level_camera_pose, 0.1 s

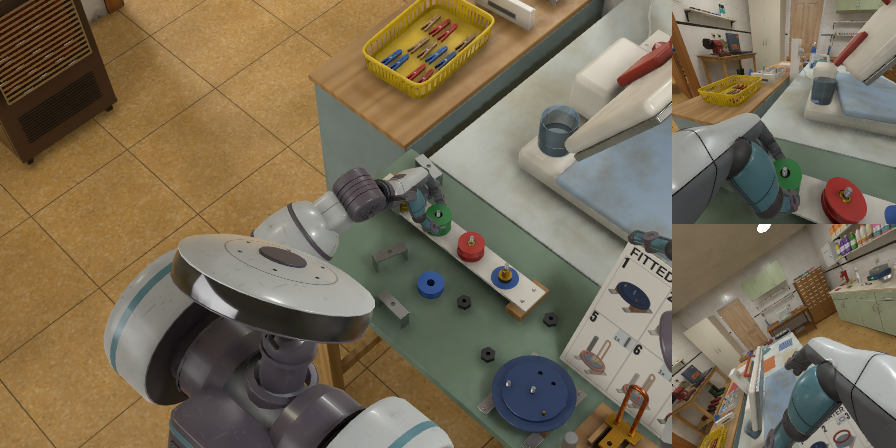R 428 1161 800, -27 47 84, 96 2 29, 119, tips 21 -14 152, 30 130 154, 6 130 155. L 108 1678 1213, 51 85 -14, -25 -2 -97, 30, tips 23 -22 153, 22 -88 154, 9 -56 79. Camera 2547, -5 81 58, 100 6 0
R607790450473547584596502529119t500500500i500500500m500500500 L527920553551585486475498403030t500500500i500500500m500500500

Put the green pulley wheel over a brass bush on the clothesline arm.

L527921553551585486475498403014t502482497i502517496
